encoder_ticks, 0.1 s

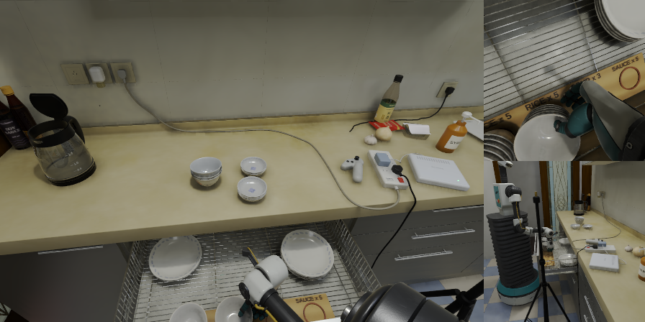R joints -10 13 91 21 -77 89, 294 -263 637, 3 71 -71, 3 -71 -71, 38, tips 15 20 124, 21 74 125, 4 73 125, -12 74 121, -28 76 109. Torso joints 373. Base. Head -38 37. Camera 69 -57 1487, 62 -49 -62, -61 -79 1
1929,2200,3084,2292,1171,3055,38,15,20,124,21,74,125,4,73,125,-12,74,121,-28,76,109,373,0,0,2048,1617,2468

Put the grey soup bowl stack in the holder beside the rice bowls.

1927,2208,3088,2299,1170,3056,46,15,16,124,21,78,125,4,77,125,-13,78,121,-28,80,109,373,0,0,2048,1618,2468
